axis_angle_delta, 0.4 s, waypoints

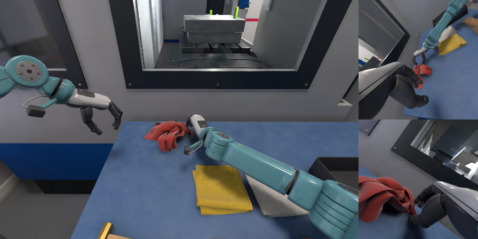R 742 -44 28, 54 26 -80, 81 7 58, 32, tips 15 23 125, 21 70 125, 4 70 125. L 601 218 153, 4 -8 -100, -49 87 -9, 32, tips 15 -23 124, 21 -70 125, 4 -70 125. Base. Head 0 36. Camera 203 0 469, 81 0 -58, 0 -100 0

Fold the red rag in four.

right position: 2.0 0.1 0.0; gripper: 3.2; thumb: 0.0 0.0 0.0; index: 0.0 0.0 0.0; middle: 0.0 0.0 0.0
left position: 0.0 0.0 0.0; gripper: 3.2; thumb: 0.0 0.0 0.0; index: 0.0 0.0 0.0; middle: 0.0 0.0 0.0
